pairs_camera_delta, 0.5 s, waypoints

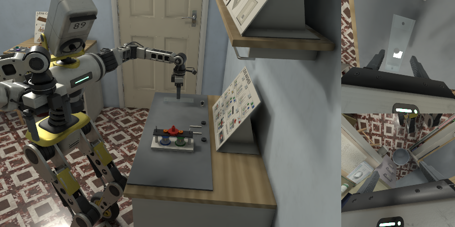R -352 40 841, -2 87 50, 49 -43 76, 110. L 46 -114 1635, -2 87 49, -5 49 -87, 70. Base. Camera 1539, 2 -87 -50

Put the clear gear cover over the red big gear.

R: position x=+0 y=+0 z=+0 | L: position x=+0 y=+5 z=+9 rotation rx=+0.3 ry=+0.1 rz=-0.1 | base forward=+0 left=+0 turn_left=+0.0
